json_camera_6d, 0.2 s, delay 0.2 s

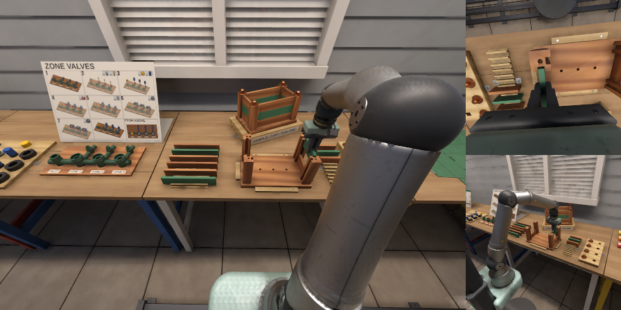R 310 -23 686, 0 71 70, -100 -2 1, 10. Base. Camera 1446, 0 -71 -71
{"arm": {"position": [0.310, -0.023, 0.686], "rotation": [-0.020, 0.704, -0.710, -1.000, -0.018, 0.011], "gripper": 0.010}, "base": [0.000, 0.000, 0.000]}

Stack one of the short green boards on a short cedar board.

{"arm": {"position": [0.310, 0.016, 0.724], "rotation": [-0.020, 0.705, -0.709, -1.000, -0.017, 0.011], "gripper": 0.000}, "base": [0.000, 0.000, 0.000]}
